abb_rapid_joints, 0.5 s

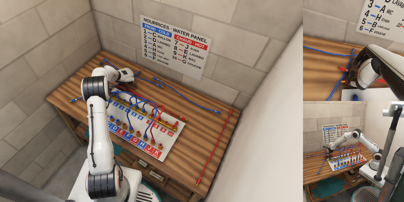R joints -20 50 83 126 -31 -55, 813 209 45, 19 23 -95, 78 -63 1, 9, tips 24 45 155, 25 89 157, 9 62 105, -14 57 94, -30 56 85. Torso joints 587. Base. Camera -89 -226 1124, 58 14 -80, 24 -97 0
MoveAbsJ [-20.4,49.6,82.9,125.5,-31.2,-54.7], vmax, fine, tool0;
g_MoveTo 9.2;
Set_thumb [24.3,45.0,154.7];
Set_index [24.7,89.5,156.6];
Set_middle [8.8,61.5,105.1];
Set_ring [-14.0,57.3,94.2];
Set_little [-30.1,55.7,84.8];
Set_torso [587.0];
Set_base [0.0,0.0,0.0];

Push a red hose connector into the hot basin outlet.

MoveAbsJ [-20.5,50.6,81.9,125.9,-31.5,-54.7], vmax, fine, tool0;
g_MoveTo 9.0;
Set_thumb [24.2,45.0,154.7];
Set_index [24.3,89.3,156.8];
Set_middle [8.6,62.1,104.8];
Set_ring [-14.0,57.3,94.0];
Set_little [-30.5,55.8,84.2];
Set_base [0.1,0.0,0.0];
